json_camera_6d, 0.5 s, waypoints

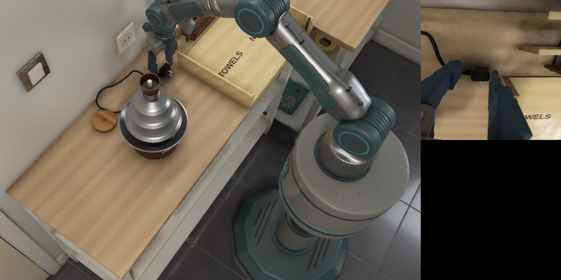R -147 -274 1574, -1 44 90, 77 -57 29, 55. Base. Camera 1329, 6 -46 -89
{"arm": {"position": [-0.147, -0.274, 1.574], "rotation": [-0.644, -0.693, 0.325, 0.765, -0.575, 0.290], "gripper": 0.055}, "base": [0.000, 0.000, 0.000]}

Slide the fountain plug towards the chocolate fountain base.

{"arm": {"position": [-0.145, -0.274, 1.581], "rotation": [-0.643, -0.696, 0.319, 0.766, -0.573, 0.292], "gripper": 0.055}, "base": [0.000, 0.000, 0.000]}
